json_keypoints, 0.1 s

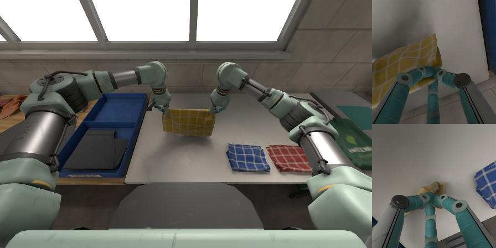R 603 -161 1041, 20 1 -98, -92 -35 -19, 1, tips 0 -7 144, -2 4 145, -14 0 145. L 604 117 1044, 20 1 -98, 0 100 1, 1, tips 0 5 147, 8 -5 148, -9 -7 147. Base. Head 0 49. Camera 106 0 1502, 66 0 -75, 0 -100 0
{"right": {"points": [578.8, -161.1, 1158.3, 612.9, -156.9, 1042.9, 593.7, -164.2, 1038.8], "thumb": [0.0, -6.9, 143.7], "index": [-1.9, 3.9, 144.9], "middle": [-14.2, -0.1, 145.1]}, "left": {"points": [579.4, 116.0, 1161.6, 603.7, 127.3, 1044.2, 603.7, 106.4, 1044.0], "thumb": [0.0, 5.0, 147.3], "index": [7.8, -4.5, 147.7], "middle": [-8.6, -7.4, 147.3]}, "base": [0.0, 0.0, 0.000], "head": [0.000, 0.849]}

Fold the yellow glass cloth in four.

{"right": {"points": [609.6, -161.2, 1154.8, 652.0, -153.3, 1040.9, 613.9, -167.7, 1033.3], "thumb": [0.0, 10.1, 132.2], "index": [-24.2, -14.1, 121.7], "middle": [15.4, -9.4, 125.3]}, "left": {"points": [610.6, 115.8, 1157.8, 633.3, 142.6, 1040.2, 633.2, 90.6, 1039.8], "thumb": [0.0, -20.3, 129.5], "index": [-23.8, 13.2, 120.8], "middle": [21.3, 12.2, 121.7]}, "base": [0.0, 0.1, 0.000]}
